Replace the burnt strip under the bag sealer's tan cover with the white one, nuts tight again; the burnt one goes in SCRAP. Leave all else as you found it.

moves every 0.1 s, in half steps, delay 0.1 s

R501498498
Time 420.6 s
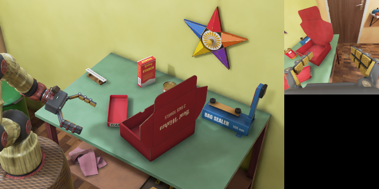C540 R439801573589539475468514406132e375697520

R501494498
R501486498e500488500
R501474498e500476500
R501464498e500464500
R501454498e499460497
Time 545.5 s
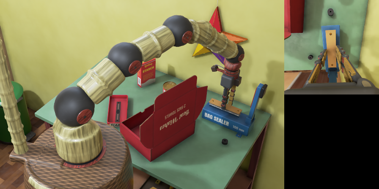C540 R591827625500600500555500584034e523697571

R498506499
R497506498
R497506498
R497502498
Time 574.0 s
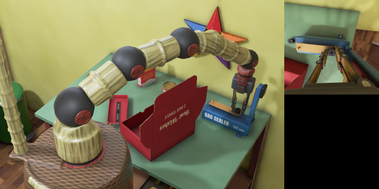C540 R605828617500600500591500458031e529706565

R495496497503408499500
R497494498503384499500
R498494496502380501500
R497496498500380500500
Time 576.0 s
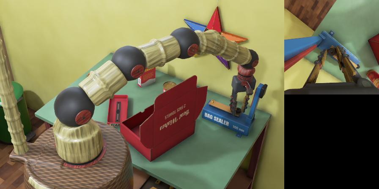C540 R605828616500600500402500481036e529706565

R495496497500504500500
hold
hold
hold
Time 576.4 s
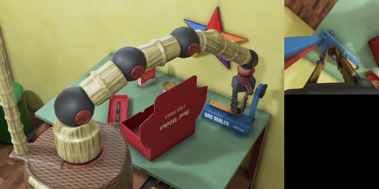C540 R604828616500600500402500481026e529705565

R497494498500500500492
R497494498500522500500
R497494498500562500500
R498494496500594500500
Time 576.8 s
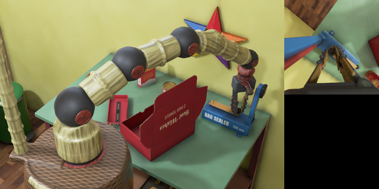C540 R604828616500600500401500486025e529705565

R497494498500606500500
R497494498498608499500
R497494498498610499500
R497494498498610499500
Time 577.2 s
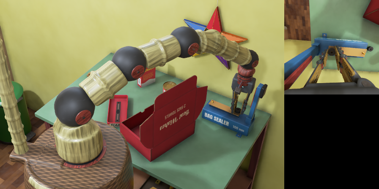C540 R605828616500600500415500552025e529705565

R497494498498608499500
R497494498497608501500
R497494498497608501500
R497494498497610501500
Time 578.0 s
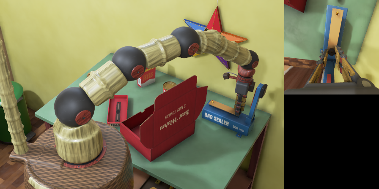C540 R604828616500600501547499588025e529705564

R497494501497610501500
R497494501497608501500
R497494501497608501500
R498494499499586502500
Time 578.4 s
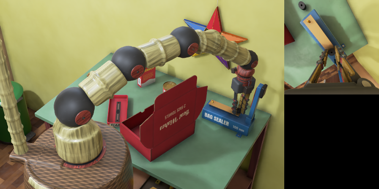C540 R604828616501600501595499531025e529705565

R498494499499546502500
hold
hold
hold
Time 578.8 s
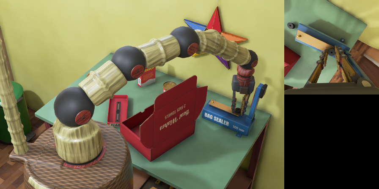C540 R604828616501600500600499492025e529705565

R500494500502500501510
hold
R500494500500498500500
R500494500500490500500
R497494498502468501500
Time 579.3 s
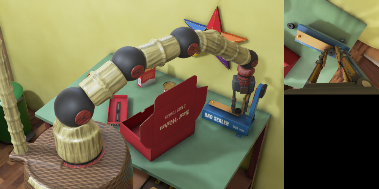C540 R605828616501600500600499493033e529705565

R493496496502444501500
R495496497502414501500
R497496498500392500500
R497496498500382500500
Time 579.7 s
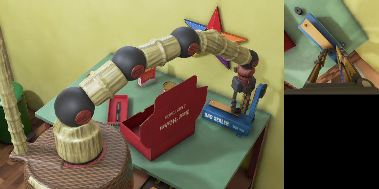C540 R605828616500600500593500537035e529705565

R497496498500380500500
R497496498502380501500
R497496498503380499500
R497494498503380499500
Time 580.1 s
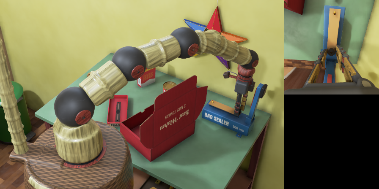C540 R605828616500600500535500594035e529706565

R497494498503380499500
R497496498500380500500
R498496496500380500500
R497496498500380500500
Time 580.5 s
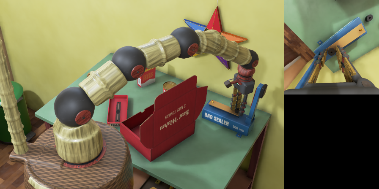C540 R605828616500600500454500589035e529705565

R497496498503380499500
R497496498503380499500
R498496496502384501500
R497494498500400500500
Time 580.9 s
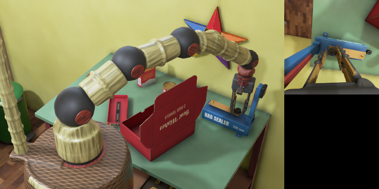C540 R605828616500600500403500525035e529705565

R497496498501422498483
R497496498501456498500
hold
R497494498500500500500
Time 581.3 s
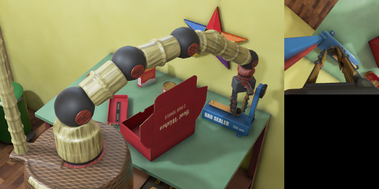C540 R605828616500600500402500479035e529706565

R497494498500504500500
hold
hold
hold
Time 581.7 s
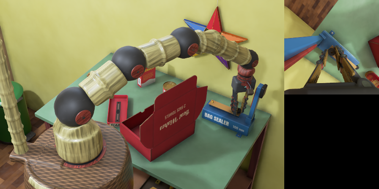C540 R604828616500600500402500481026e529705565

R497496498500500500492
hold
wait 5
R497496498500546500500
R497496498500592500500
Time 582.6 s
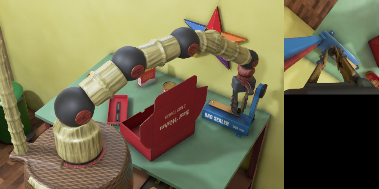C540 R604828616500600500402500481025e529706565

R497496498498618499500
R497496498498618499500
R497496498497618501500
R497496498498618499500
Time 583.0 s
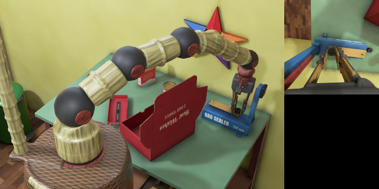C540 R604828616500600500413500550025e529705565

R497496498498620499500
R497496498498620499500
R497496498497620501500
R497496498497618501500
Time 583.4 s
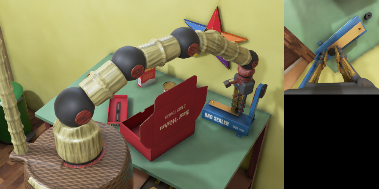C540 R604828616500600501478499598025e529705564

R497496498497618501500
R497496498497618501500
R497496498497620501500
R497496498497620501500
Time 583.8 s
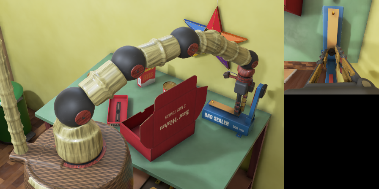C540 R604828616500600501565499576025e529705564

R497496498496620502500
R498496499496620502500
R497496498500486500500
hold
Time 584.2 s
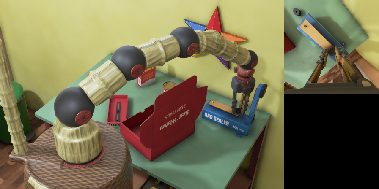C540 R604828616501600500599499514025e529705565

hold
hold
hold
R497496498503544499500
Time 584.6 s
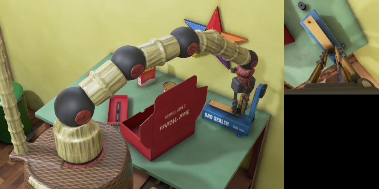C540 R604828616501600500592499539025e529705565

R497496498500584500500
R497496498500574500500
hold
hold
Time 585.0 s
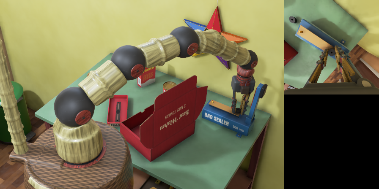C540 R604828616501600501600499503025e528705565

hold
R498496496502504501510
hold
hold
hold
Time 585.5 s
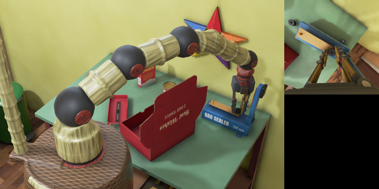C540 R604828616501600501600499500026e528704564

R497494498
hold
hold
hold
hold
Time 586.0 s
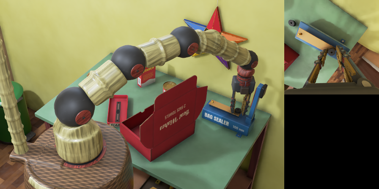C540 R604828616501600501600499499036e529704564

R497478498500498500505
R496460500501496498500
R487448506505488491500
R471452514509480484500
R459460523512476479500
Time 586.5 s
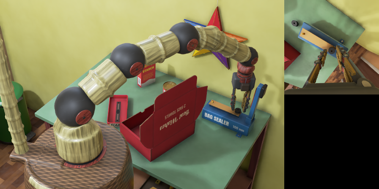C540 R604823617503600503600497502037e527698564

R453470531513474477500
R446482534512472479500
R444486537509470480500
R438490540507466483500
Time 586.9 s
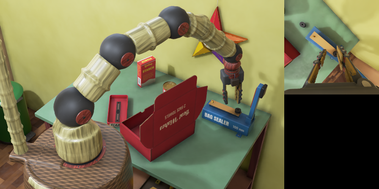C540 R595817623516598513596481520041e518683564

R430490545502464488500
R427494548498464492500
R426498550496462495500
R425510547496462495500
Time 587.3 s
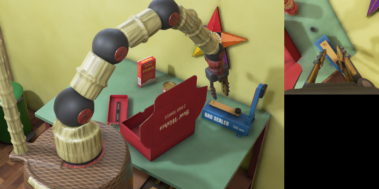C540 R582816632522596519586472542041e510677567

R429518544495462497500
R433530540492462498500
R442540536490464501500
R453550526484466507500
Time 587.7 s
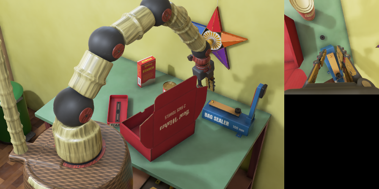C540 R568820642519596520571472564041e504679573

R464554519480470511500
R475556511479472513500
R482554508480474514500
R487548502483476513500
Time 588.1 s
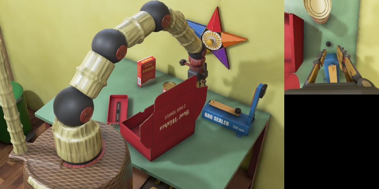C540 R560833647508599509555488583041e505694582

R491540500487480511500
R495528497492486507500
R497516498496492502500
R498504499
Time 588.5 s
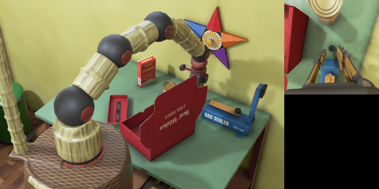C540 R559841647500600501545499589041e507703585

hold
hold
hold
hold
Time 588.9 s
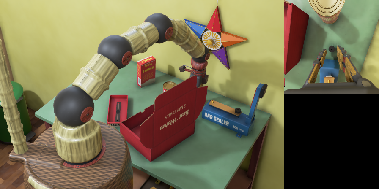C540 R559842647500600500544499590041e507704585

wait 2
R497502498500494500500
R497506498500486500500
R496514500500480500500
R497514501501478498500
